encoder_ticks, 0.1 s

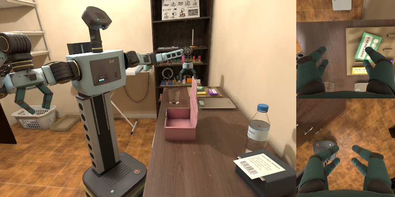R joints 114 105 -79 127 -76 114 -67, 302 -416 1054, 14 0 -99, 2 -100 0, 30, tips 18 -23 131, 19 23 131, -19 23 131, -19 -23 131. L joints 121 112 -105 83 -105 102 4, 252 677 909, -2 3 -100, 84 54 0, 91, tips 19 54 131, 19 -54 131, -19 -54 131, -19 54 131. Torso joints 631. Base. Camera 974 -532 1270, -66 66 -36, 72 69 -7
3350,3240,1150,3491,1180,3340,1291,30,18,-23,131,19,23,131,-19,23,131,-19,-23,131,3420,3321,852,2994,853,3209,2091,91,19,54,131,19,-54,131,-19,-54,131,-19,54,131,631,0,0,2048

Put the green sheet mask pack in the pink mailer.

3349,3241,1149,3489,1178,3340,1288,31,18,-24,131,19,23,131,-19,23,131,-19,-23,131,3420,3323,855,2999,853,3211,2093,92,19,54,131,19,-54,131,-19,-54,131,-19,55,131,631,1,35,1996
